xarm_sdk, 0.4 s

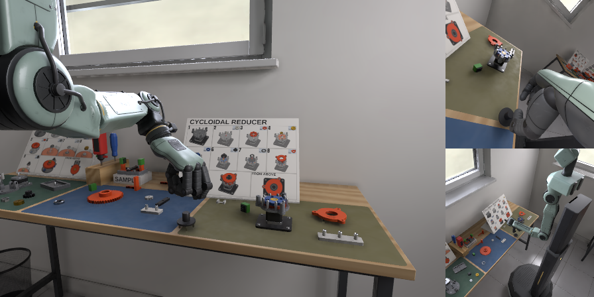R 381 -39 860, 0 -1 -100, -11 -99 1, 13, tips 22 33 128, 23 78 130, 8 53 88, -13 48 79. Base. Camera -147 -390 1096, 89 42 -17, 43 -90 -1
arm.set_servo_cartesian([380.7, -39.5, 859.7, 179.3, -0.1, -6.1])
arm.set_gripper_position(98)
arm.move_thumb(22.3, 32.8, 128.1)
arm.move_index(23.3, 77.8, 130.2)
arm.move_middle(7.8, 52.5, 88.5)
arm.move_ring(-13.2, 48.3, 78.7)
base.move(0.0, 0.0, 0.0)

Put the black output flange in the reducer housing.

arm.set_servo_cartesian([378.1, -32.1, 840.5, 180.1, 0.3, -6.1])
arm.set_gripper_position(97)
arm.move_thumb(22.3, 33.8, 128.8)
arm.move_index(23.1, 80.0, 130.6)
arm.move_middle(7.8, 52.4, 90.1)
arm.move_ring(-13.5, 48.4, 80.3)
base.move(0.1, 0.0, 0.0)
